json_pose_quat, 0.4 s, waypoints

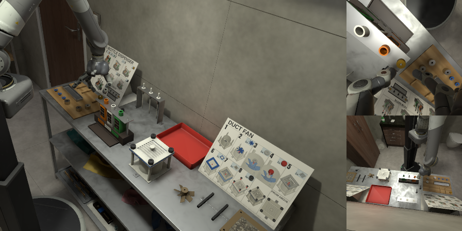R 465 -259 198, 1 0 -100, -2 100 0, 36, tips 0 -31 176, 30 124 157, 0 29 178, -30 125 157. Base. Camera -779 -708 978, 82 2 -57, 11 -99 13
{"arm": {"position": [0.465, -0.259, 0.198], "rotation": [0.006, -0.009, 1.000, 0.001], "gripper": 0.036, "thumb": [0.000, -0.031, 0.176], "index": [0.030, 0.124, 0.157], "middle": [0.000, 0.029, 0.178], "ring": [-0.030, 0.125, 0.157]}, "base": [0.000, 0.000, 0.000]}

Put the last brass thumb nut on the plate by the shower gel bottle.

{"arm": {"position": [0.592, -0.161, 0.190], "rotation": [-0.001, 0.170, 0.985, 0.000], "gripper": 0.037, "index": [0.030, 0.125, 0.157]}}
